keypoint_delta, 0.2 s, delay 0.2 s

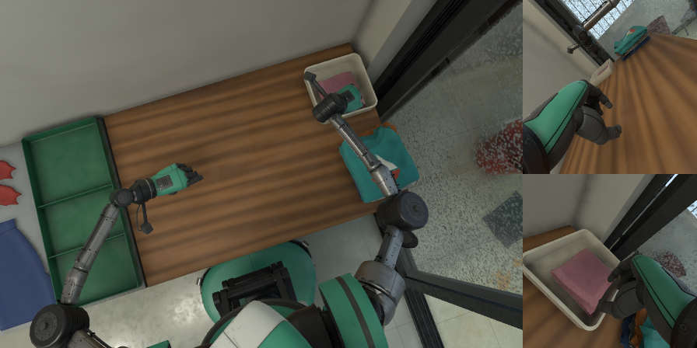R 252 1067 412, 0 100 9, 82 -6 56, 21, tips 15 22 124, 15 73 125, 6 43 74, -10 40 66, -21 39 59. L -207 1070 155, 35 91 21, -85 41 -34, 21, tips 15 -21 125, 15 -72 125, 6 -43 75, -10 -40 66, -22 -39 60. Base. Camera 1164, 0 99 17, 100 0 0

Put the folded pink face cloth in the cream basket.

R498520500498501499505500504t500500501i500500501m500500501r500500501l500500501 L500500500496502498504498502t500501500i500500500m500500500l501500500 B500500500
